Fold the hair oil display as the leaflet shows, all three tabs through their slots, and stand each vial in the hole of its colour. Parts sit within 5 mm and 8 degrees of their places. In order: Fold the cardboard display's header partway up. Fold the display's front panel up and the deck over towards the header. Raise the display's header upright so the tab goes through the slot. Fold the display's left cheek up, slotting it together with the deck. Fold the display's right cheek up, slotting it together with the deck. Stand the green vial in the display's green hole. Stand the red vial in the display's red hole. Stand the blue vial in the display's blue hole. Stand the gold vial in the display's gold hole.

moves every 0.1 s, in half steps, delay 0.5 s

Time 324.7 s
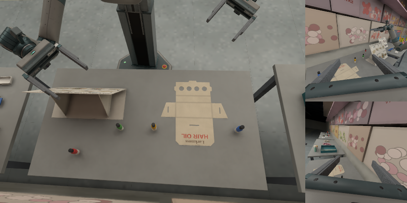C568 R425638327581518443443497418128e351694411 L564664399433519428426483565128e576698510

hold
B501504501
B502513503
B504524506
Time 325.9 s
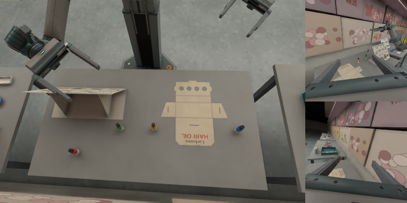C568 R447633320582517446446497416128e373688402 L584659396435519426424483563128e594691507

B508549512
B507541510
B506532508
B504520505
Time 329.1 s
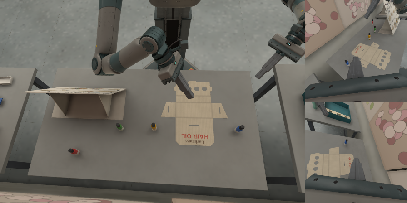C568 R530676327550573453468465412000e434683374 L600687349440560446439510579000e668678459

R531574546501500542500e576430454 L424548420508518471500e411552346
R531578548501500544500e592428458 L421550415508518469500e413528344
R527572545501500542500e598432466 L420552414509518467500
R523558537501500535500e588440474 L420552412507518467500
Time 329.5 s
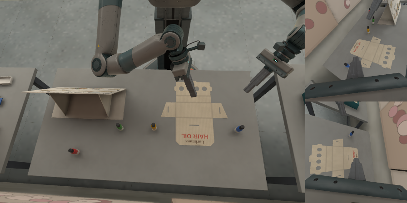C568 R535688333533582453477459412000e438675367 L590695337446570454449515584000e670673437

R516540527502500525500e564456484 L419550414506520469500
L419550414506520469500
R500506508 L421554415506520469500
L423560415507518467500
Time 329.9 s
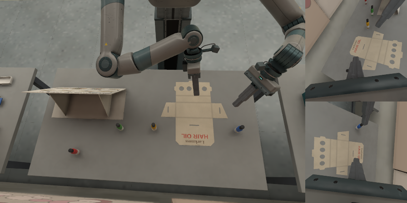C568 R540701340513587453487454412000e450664360 L578704324453580463460518590000e656682412

L431570419507518467500
L439582428509520467500
L450598439509520467500
L460610450507520467500
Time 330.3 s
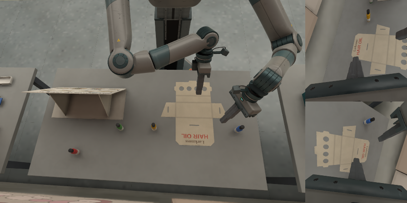C568 R544709345498588453495453412000e463655356 L565713308465589472474520595000e639683389

L469608463506518471500
L476592473504514476500e410504474
L486564484502510484500
L493536494
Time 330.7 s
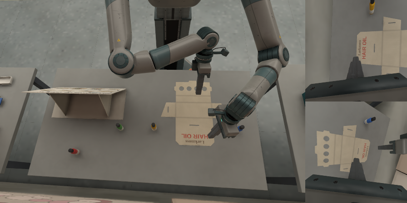C568 R543709345497588453495453412000e463655356 L553725294480596480489518598000e619680372

L498514499
hold
hold
hold
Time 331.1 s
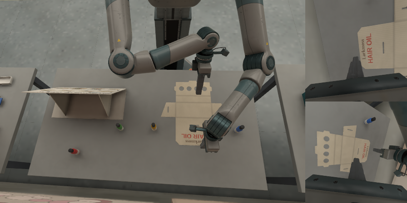C568 R543709345497588453495453412000e463655356 L547742286496599486503514599000e601678364

hold
hold
R497498503 L497496503
R497498505
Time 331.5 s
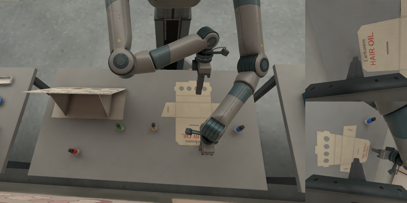C568 R543709345498588453495453412000e463655356 L546747285499599486506514599000e597679363

hold
L497496503
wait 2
Re497484495
Re497458487
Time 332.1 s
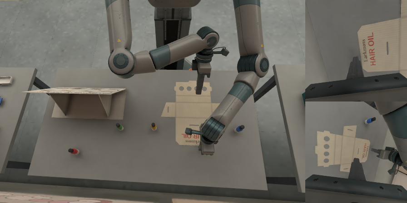C568 R543709345498588453495453412000e463655356 L546747285499599486506514599000e597680363

Re503430480
R499496502e506418479
Re505416481
Re509414484
Re509426488
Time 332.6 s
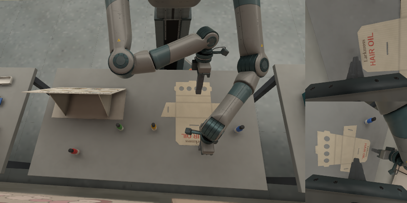C568 R543709345498588453495453412000e463655356 L546747285499599486506514599000e597679363

hold
hold
hold
hold
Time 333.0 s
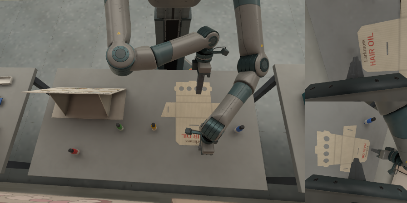C568 R543709345498588453495453412000e464643353 L546747285499599486506514599000e597679363

R501520496 L507498504500498500500
R505544489502500501500 L513500506501496498500
R511572482504498499500 L515500506
R517590476504498499500
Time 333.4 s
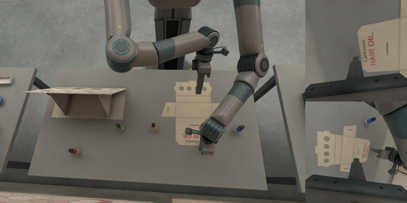C568 R543709345497588453495453412000e466633351 L546747285499599486506514599000e597680363

R517602474504498499500
R518606472504500499500
R518606472504500499500
R517602474504498499500
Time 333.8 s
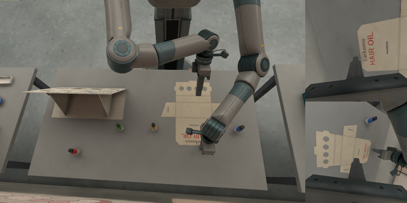C568 R544714344497589454495454411000e466635352 L547747285499599486505514599000e598680363

R516590477504498499500
R513576483504498499500
R507558488
R502542494
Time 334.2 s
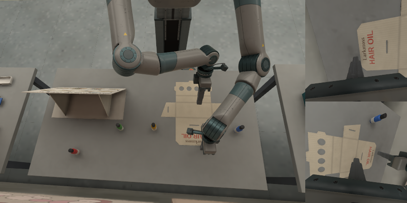C568 R547731339497590457495457410000e468645354 L548747285500599487504513599000e599680364

R500530500
R499520504
R499514504
R498510501
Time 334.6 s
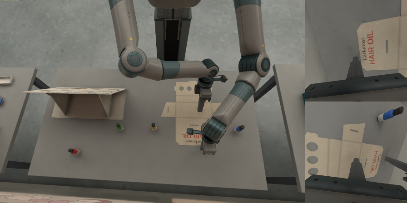C568 R550746335497591459496459409000e472655357 L548747285500599487504513599000e599680364

hold
hold
hold
L498498499
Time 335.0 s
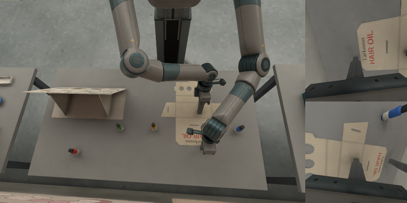C568 R550752334498591460496459409000e473658358 L548747285500599487504513599000e599680364

L498500499
L496514501498500501500
L496528501
L497534503
L498528506
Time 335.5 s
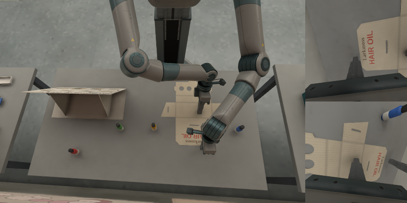C568 R550752334498591459496459409000e473659359 L548747286500599487504513599000e598680364

L500516508
L499506510
L499504512500502500500
L501504513
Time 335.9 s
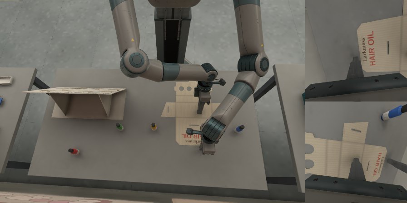C568 R550752334498591459496459409000e473659359 L548750285499599486504514599000e598680364

L499500512
R498508501 L499498510
L500494508
L499488504
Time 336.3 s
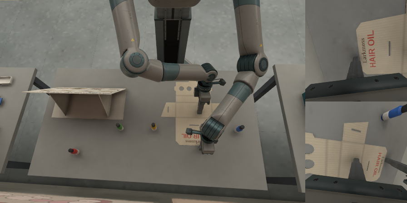C568 R550752334498591459496459409000e473659359 L548752286499599485504515599000e598682365

L499484504
L499478504
L498472506
L500466506
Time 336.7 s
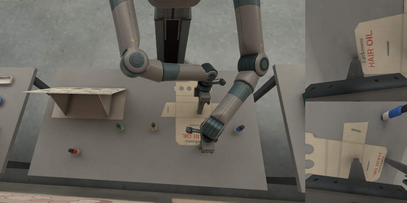C568 R550752334498591459496459409000e473659359 L548752287499599485505515599000e599682365

L499458510502500501500
L500450515506500500500
L501440521511500499500e497480487
L500434529515500500500
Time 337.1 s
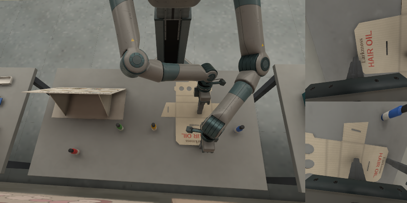C568 R550752334498591459496459409000e473659359 L548750287499599485505515599000e600682365

L500430537519500499500
L502430548523500500500
L502434563525500498500e510462480
L501440573525500498500e524456481
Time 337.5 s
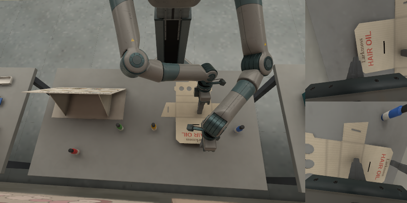C568 R550752334498591459496459409000e473659359 L548743288499599487505513599000e602680364

R498508501 L503452582523500498500e535452485
L502466583521500497500e539454488
L503480575517500498500e539458492
L502492569515500500500e534470497
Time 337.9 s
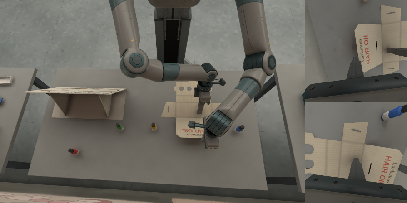C568 R550752334498591459496459409000e473659359 L548731294499600497505503600000e602675362

L503502552e523484500
hold
hold
hold
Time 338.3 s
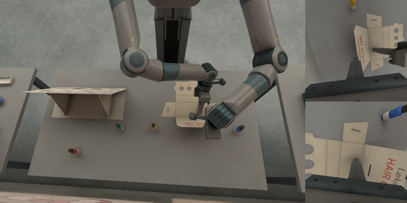C568 R550752334498591459496459409000e473659359 L549722305500600508505492600000e608667359

hold
L503472503498496506500e519476497
L515450506496492514500e548464505
L547448509492486523500
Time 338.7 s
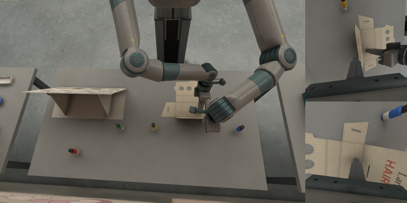C568 R551752334498591459496459409000e473659359 L549722313500599513505487599000e613664359

R498506501 L579470513490482528540
R498498501 L605500516489478532540
R497486505502500501500 L616524517489478532540
R492464523511500499500 L610546523489480532524
R487442548519500497500 L596560534489480532500
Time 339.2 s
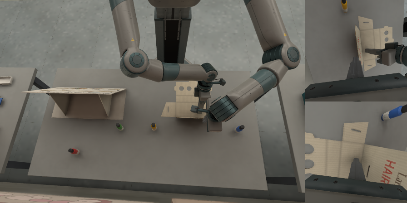C568 R551752334498591459496459409000e473659359 L550718313497599512503488599000e617661359

R480442584528500497500 L565576551487478534500
R478456614533500499500 L537588564487478534500
R477474633535500499500e474498497 L505596574487478532500
R477484641537502500500 L486598575490480530500
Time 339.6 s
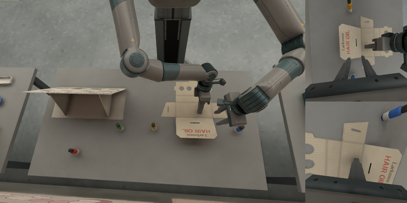C568 R551751334498592460496460409000e473658358 L566717315479598505494494600043e639661372

R476490643537502500500 L477588569491484527500
R476498643537502500500 L479574556492486521500
R481514640538500498500 L484554537494492513500
R488530631538500498500 L491542518
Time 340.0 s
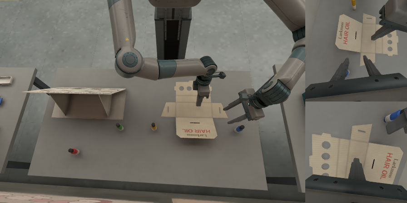C568 R548743346499596472496472404000e467654356 L579729322460592494482498598058e657666394

R493536604532500498500 L496534507
R497532572523500500500 L497530503
R498520537 L498524501
R499510518 L499524502
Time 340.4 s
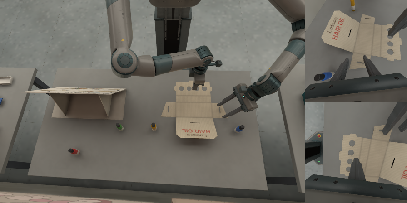C568 R545741369500600493495493400000e463657357 L577744334447584485472500596058e663672410

hold
L499524502
hold
hold
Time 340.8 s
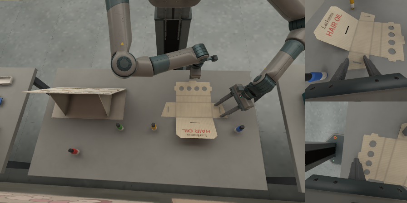C568 R543747388501599513495513401000e461666361 L576751336445582483470500595058e662674413

hold
hold
hold
R499498496
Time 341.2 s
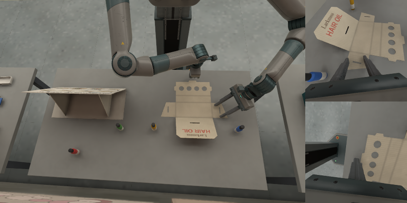C568 R543747390501599514495514401000e461667361 L576751336444581482470500595058e662675413

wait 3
R500500500
hold
hold
R501514498
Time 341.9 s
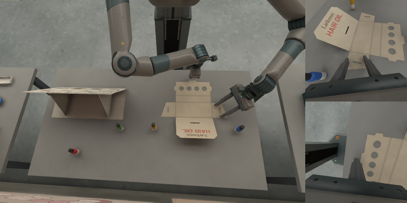C568 R543747389501599514495514401000e461667361 L576751336444581483470500595058e662675413

R501528498
R501534496
R499528496
R500516494
R498508491
R499506489
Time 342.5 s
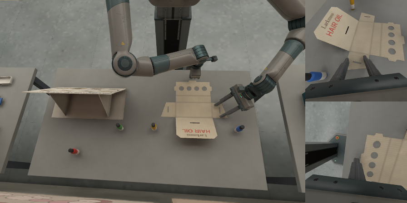C568 R543749389501599514495514401000e461667361 L576751336444581483470500595058e662675413

R497504487500500500500
R498502485
R497498487
R498494491
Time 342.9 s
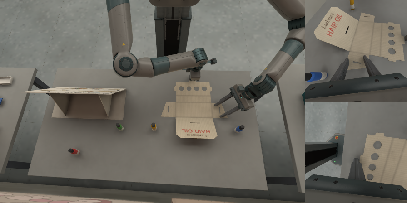C568 R544753389501599514495514401000e461669362 L576751336444581483470500595058e662675413

R498490493
R499484496
R499480496
R500476494
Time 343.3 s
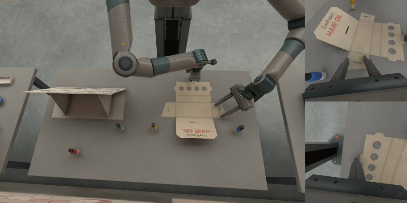C568 R544753388501599515496515401000e461669362 L576751336444581483470500595058e662675413

R498472491
R499464489494500500500
R500454485487500501500
R499446481481500501500
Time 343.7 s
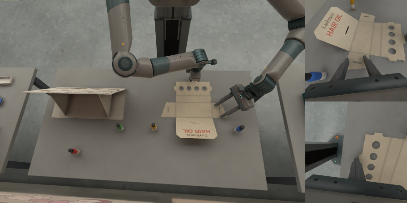C568 R544751388501599515496515401000e461668362 L576751336444581482470500595058e662675413

R498444477475500500500
R499446473467500499500
R498452468460500502500
R498460462454500502500
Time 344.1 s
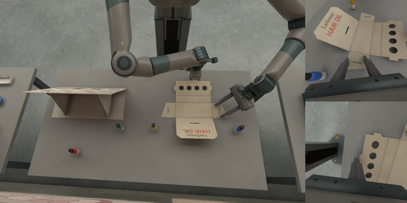C568 R543746387501599513495513401000e461666361 L576751336444581482470500595058e662675413

R497468456451502504500e544460489
R497478441452502502500
R497492435452502502528
R498512446458500501500
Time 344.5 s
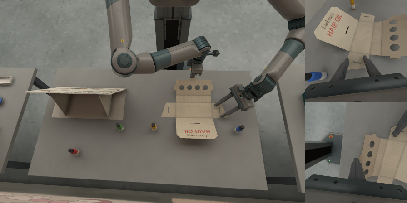C568 R543737384500600499496499400000e463659358 L576751336444581482470500595058e662675413

R499526465465500501540
R497520474479500501532
R497508472492500500540
R496500460504500501532
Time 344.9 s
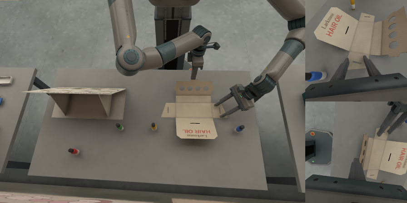C568 R543733376499596472495472404000e469653356 L576751336444581482470500595058e662675413

R496502447508500500525
R495512443511500499500
R495520441511500499500
R494530436511500499500
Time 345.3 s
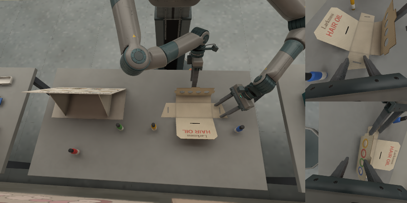C568 R543736370498589455496455411074e474654357 L576751336444581482470500595058e662675413

R495536432508500500494
R495538434
R497532443500500500481
R495516455509500498500
